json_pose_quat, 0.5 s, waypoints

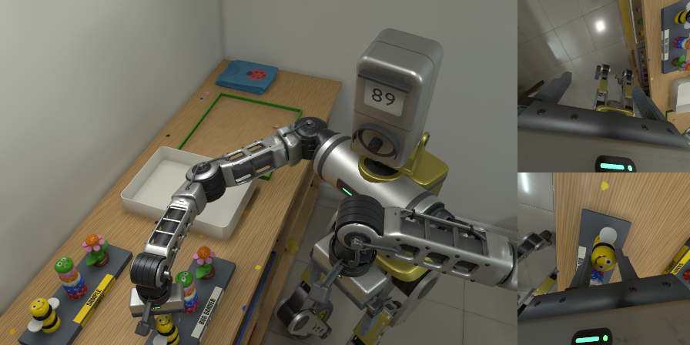R 576 -114 124, 0 0 -100, 86 -51 0, 42. L 359 186 400, 0 0 -100, 0 -100 0, 110. Base. Camera 707 410 1069, -44 -58 -69, -80 61 1
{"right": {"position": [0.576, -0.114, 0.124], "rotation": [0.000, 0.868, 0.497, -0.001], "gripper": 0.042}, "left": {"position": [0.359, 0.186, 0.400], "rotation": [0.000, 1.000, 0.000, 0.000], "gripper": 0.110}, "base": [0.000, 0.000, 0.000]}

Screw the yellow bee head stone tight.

{"right": {"position": [0.575, -0.114, 0.124], "rotation": [0.000, 1.000, -0.006, 0.001], "gripper": 0.034}}
